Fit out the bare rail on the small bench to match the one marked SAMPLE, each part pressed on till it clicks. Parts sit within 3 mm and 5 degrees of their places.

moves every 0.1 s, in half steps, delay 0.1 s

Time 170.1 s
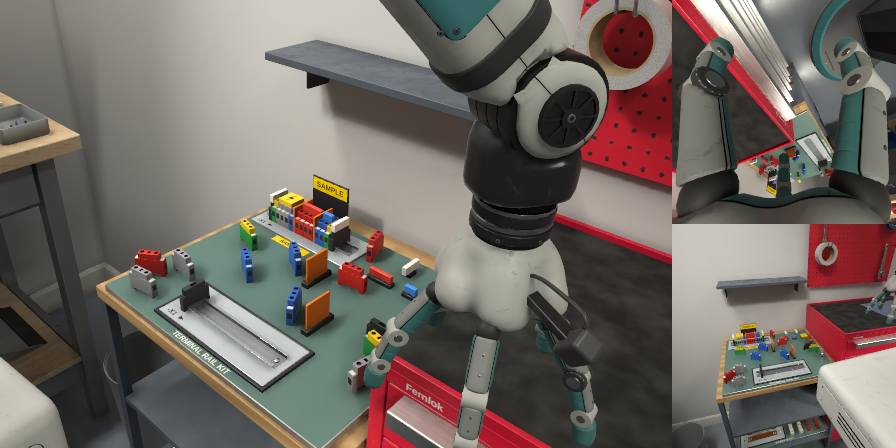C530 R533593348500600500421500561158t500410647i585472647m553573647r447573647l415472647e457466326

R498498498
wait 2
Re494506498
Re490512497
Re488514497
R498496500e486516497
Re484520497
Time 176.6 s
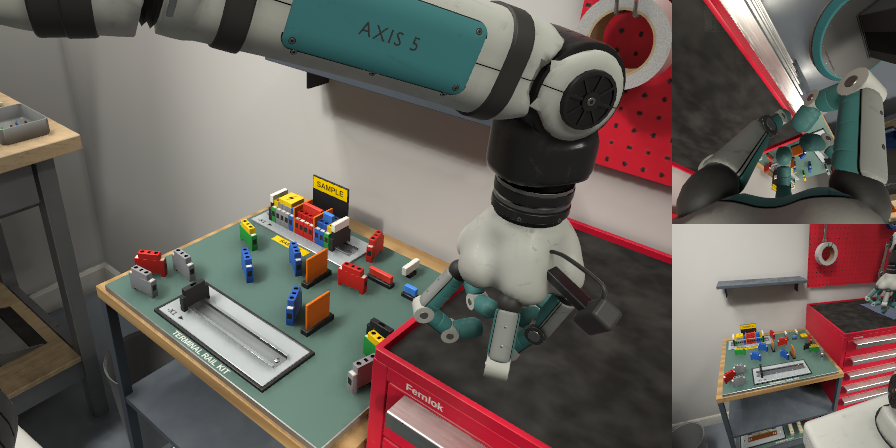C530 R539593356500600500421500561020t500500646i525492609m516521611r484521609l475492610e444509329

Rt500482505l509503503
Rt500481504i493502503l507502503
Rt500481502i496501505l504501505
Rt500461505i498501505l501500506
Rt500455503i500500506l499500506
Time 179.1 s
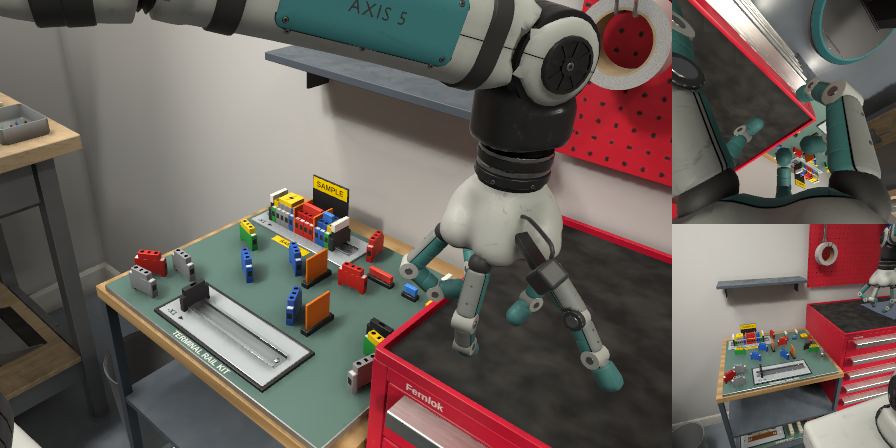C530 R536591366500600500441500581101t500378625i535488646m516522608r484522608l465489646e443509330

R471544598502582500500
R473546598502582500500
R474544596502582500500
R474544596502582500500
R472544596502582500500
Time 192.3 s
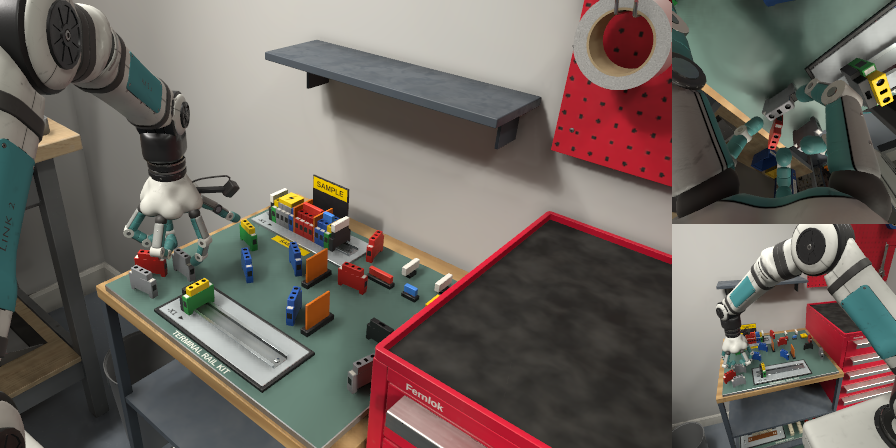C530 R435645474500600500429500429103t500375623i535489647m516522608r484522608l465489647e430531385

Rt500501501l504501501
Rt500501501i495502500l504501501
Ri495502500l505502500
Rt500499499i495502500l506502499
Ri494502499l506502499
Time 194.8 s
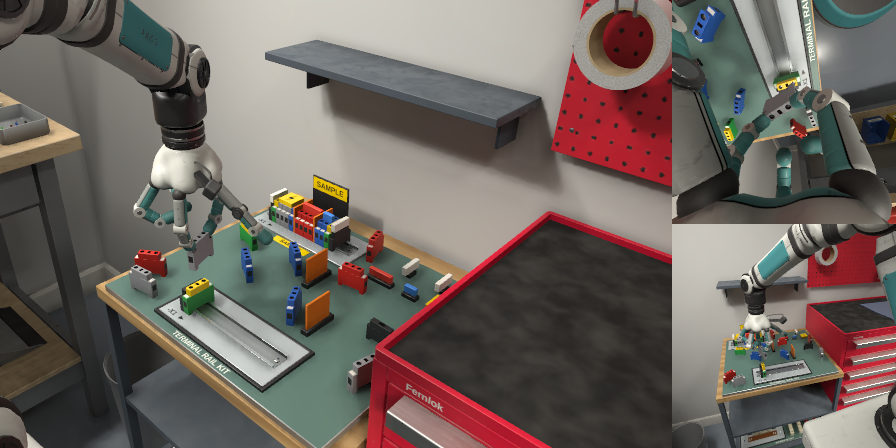C530 R451623449500600500415500552104t500374622i524492648m516522608r484522608l475492648e433515360

R505574484500538500500
R496570496500518500500
R494550500500506500500
R496524500
R498506500500500500500
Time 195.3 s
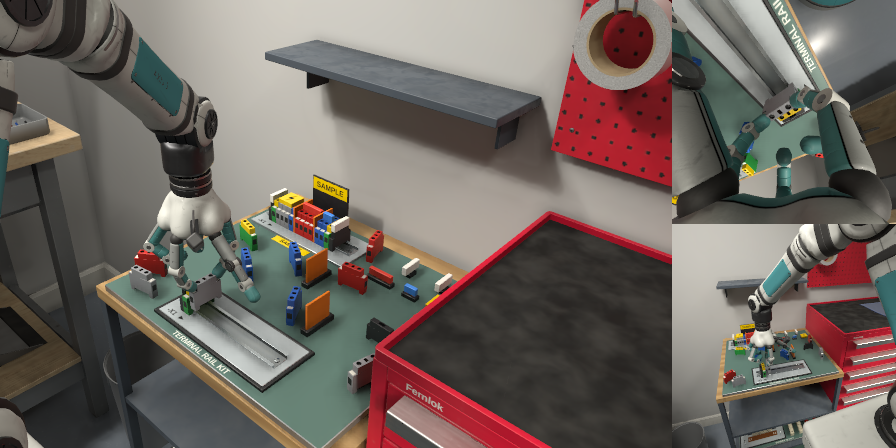C530 R451638448500600500426500567104t500374622i524492648m516522608r484522608l475492648e434517365

hold
hold
hold
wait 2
R496504500502500500500
R492510503504502500500
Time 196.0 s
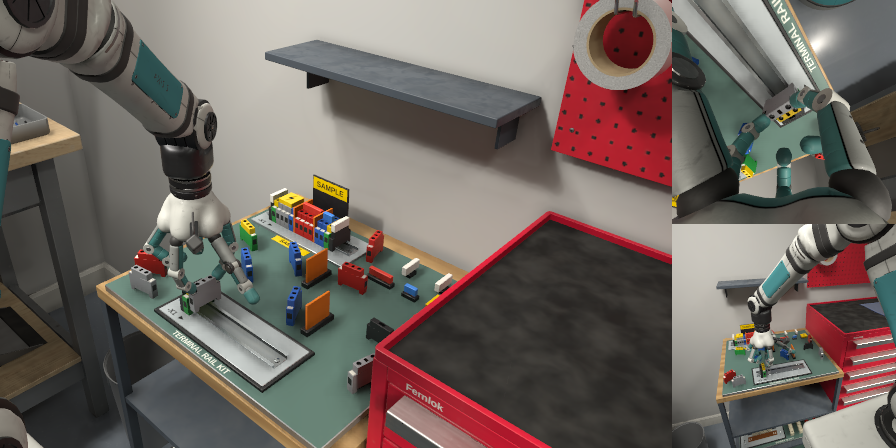C530 R450639448500600500426500567104t500374622i524492648m516522608r484522608l475492648e434518366

R494514504
R498514500
R500514498
R500514496
R500514496
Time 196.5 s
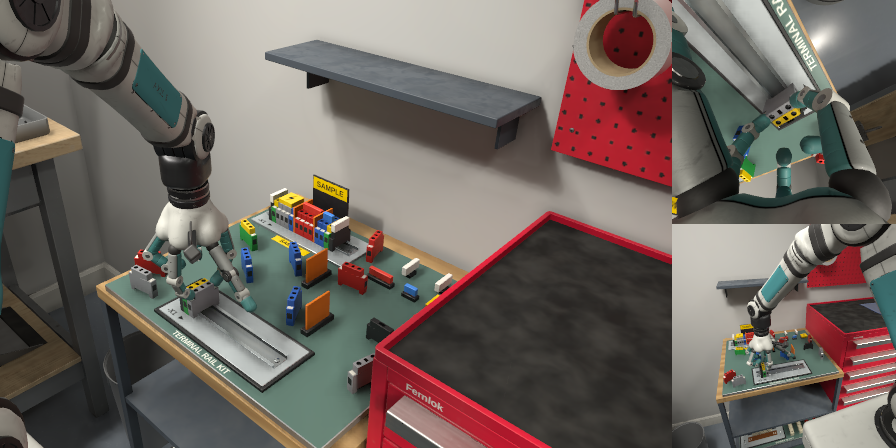C530 R449643449500600502426499567104t500374622i524492647m516522608r484522608l475492648e434519368

R500518496
R500522496
R500524496
R500514496
R500498496
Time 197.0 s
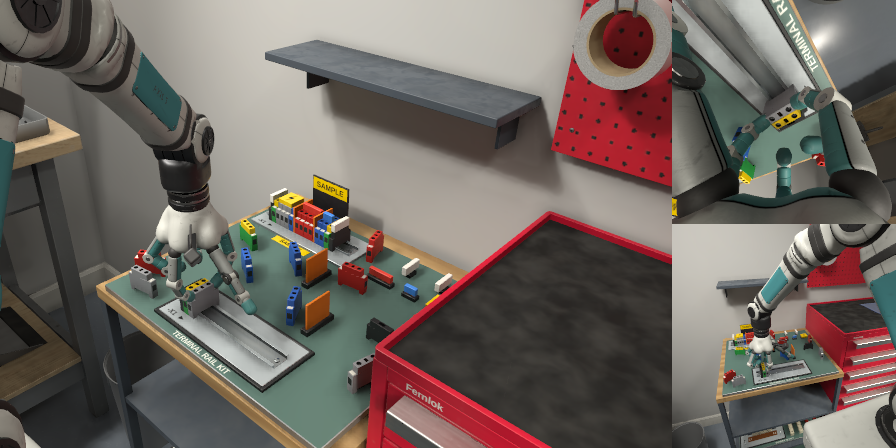C530 R449644449500600502426499567104t500374622i524492646m516522608r484522608l475492647e435519369

R500488496
R500480496i494500498l507500498
R502472494
R505470492
R505480492
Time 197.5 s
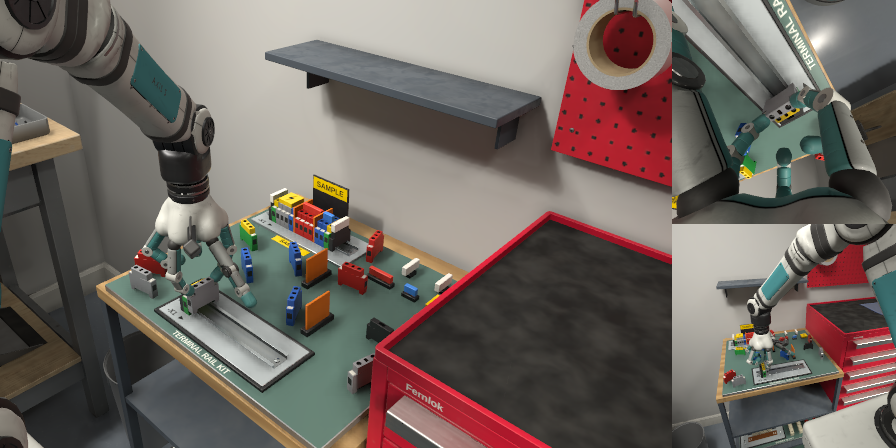C530 R450640449500600502426499567104t500374622i525492647m516522608r484522608l475492648e434518366

hold
hold
hold
R498506502
R496514504500500498500
R496516502
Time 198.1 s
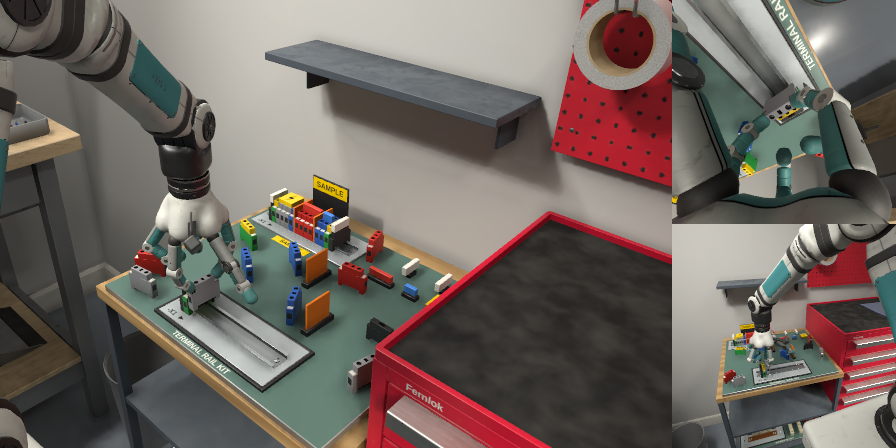C530 R450639449500600502426499567104t500374622i525492647m516522608r484522608l475492648e434518365

R498514498
R500512498
R500514498
R500516498
R500520496
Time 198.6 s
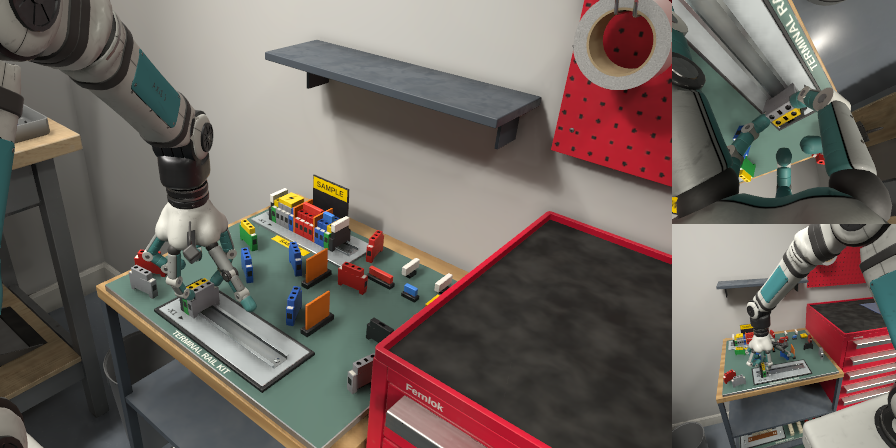C530 R449643449501600501426500567104t500374622i524492647m516522608r484522608l475492648e434519368

R500526496i496500499
R500528496l504500499
R500514496
R500498496
R500486496
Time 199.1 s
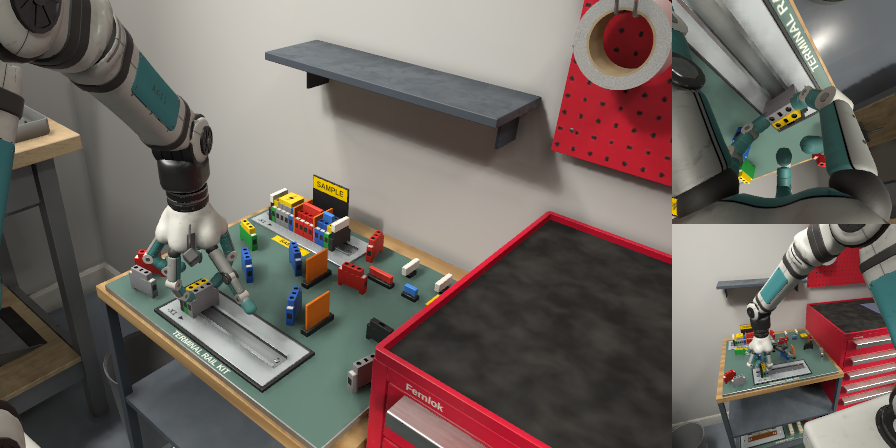C530 R449644449501600502426500567104t500374622i525492646m516522608r484522608l475492646e434519369

R502478496l505500499
R504472494
R505470492
R505480492
hold
